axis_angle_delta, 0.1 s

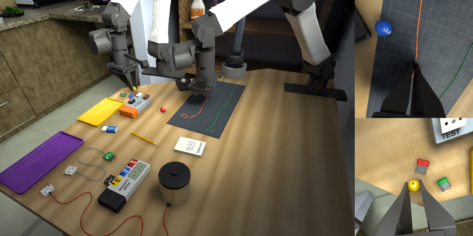R 253 -340 18, 4 -1 -100, 97 -22 4, 19. L 210 -57 15, -12 0 -99, 1 100 0, 5. Camera 864 91 411, -73 -31 -60, -36 93 -4

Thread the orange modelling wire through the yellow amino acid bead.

right rotation: -0.44 0.83 -0.33 0.1; gripper: 1.5
left gripper: 0.0
